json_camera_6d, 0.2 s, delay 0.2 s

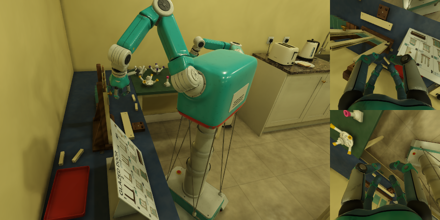R 162 -326 1514, -38 73 57, 15 66 -74, 30, tips 0 -22 123, 22 0 123, 0 22 123, -21 0 123. L -211 -74 900, -19 61 77, 97 26 3, 19, tips 0 16 123, 17 0 123, 0 -16 123, -17 0 123. Base. Camera 1585, 7 -83 -55
{"right": {"position": [0.162, -0.326, 1.514], "rotation": [0.913, 0.198, 0.357, 0.147, 0.656, -0.740], "gripper": 0.030, "thumb": [0.000, -0.022, 0.123], "index": [0.022, 0.000, 0.123], "middle": [0.000, 0.022, 0.123], "ring": [-0.021, 0.000, 0.123]}, "left": {"position": [-0.211, -0.074, 0.900], "rotation": [0.180, -0.750, 0.637, 0.965, 0.259, 0.032], "gripper": 0.019, "thumb": [0.000, 0.016, 0.123], "index": [0.017, 0.000, 0.123], "middle": [0.000, -0.016, 0.123], "ring": [-0.017, 0.000, 0.123]}, "base": [0.000, 0.000, 0.000]}

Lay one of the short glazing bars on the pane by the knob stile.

{"right": {"position": [0.161, -0.326, 1.514], "rotation": [0.913, 0.198, 0.356, 0.147, 0.656, -0.741], "gripper": 0.030, "thumb": [0.000, -0.022, 0.124], "index": [0.022, 0.000, 0.123], "middle": [0.000, 0.021, 0.123], "ring": [-0.021, 0.000, 0.123]}, "left": {"position": [-0.211, -0.074, 0.899], "rotation": [0.180, -0.750, 0.637, 0.965, 0.259, 0.032], "gripper": 0.019, "thumb": [0.000, 0.016, 0.123], "index": [0.018, 0.000, 0.123], "middle": [0.000, -0.017, 0.123], "ring": [-0.017, 0.000, 0.123]}, "base": [0.034, -0.005, 0.242]}
